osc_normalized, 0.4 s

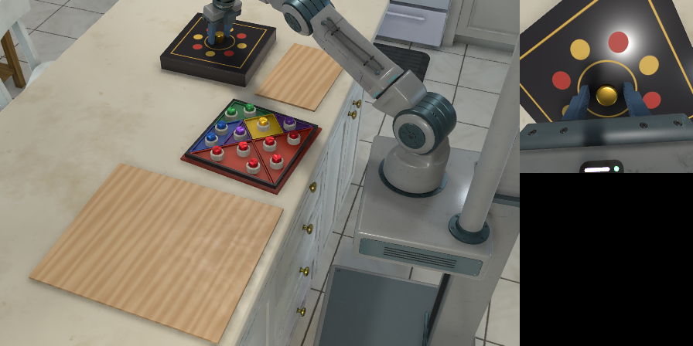R 678 -407 64, 18 -11 -98, -55 -83 -1, 50. Base. Camera 142 1175 1096, 18 -70 -69, -97 -25 0

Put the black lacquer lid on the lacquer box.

[0.000, 0.000, 0.013, 0.000, 0.000, 0.000, 0.62, 0.000, 0.000, 0.000]
